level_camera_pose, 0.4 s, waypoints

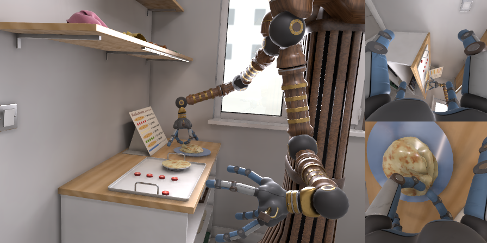R 32 465 1970, 11 99 -10, -74 15 65, 12, tips 0 -16 163, 146 0 158, 0 16 162, -146 0 157. L 152 368 844, -83 25 49, -51 -68 -53, 195, tips 0 110 179, 110 0 179, 0 -110 179, -110 0 179. Base. Camera 512, 1 16 99, 100 -5 0
R508616742511599490426515565012t500500500i500500500m500500500r500500500 L538592461417525549449432447195t500500500i500500500m500500500r500500500 B500500500

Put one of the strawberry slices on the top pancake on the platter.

R502614748508599493425510566028t500491500m500509500r501500500
